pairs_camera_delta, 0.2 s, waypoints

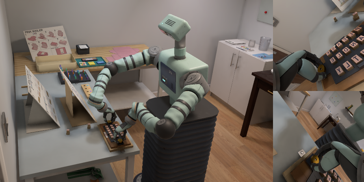R -166 184 1696, -6 90 44, 84 -20 50, 22, tips 13 22 104, 20 57 105, 6 56 105. L -91 270 1533, -5 90 44, 85 -19 49, 20, tips 13 -22 104, 21 -55 106, 6 -55 105. Base. Camera 970, 5 -90 -44

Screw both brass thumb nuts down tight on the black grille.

R: position x=+0 y=+1 z=+0 rotation rx=-1.0 ry=+18.4 rz=+9.0 grip=-18 thumb thumb_x=+2 thumb_y=+16 thumb_z=-5 index index_x=-1 index_y=-8 index_z=-3 middle middle_x=-1 middle_y=-7 middle_z=-3 | L: position x=+0 y=+1 z=+0 rotation rx=-1.0 ry=+18.4 rz=+9.0 grip=-17 thumb thumb_x=+1 thumb_y=-16 thumb_z=-5 index index_x=-2 index_y=+9 index_z=-3 middle middle_x=-1 middle_y=+8 middle_z=-3
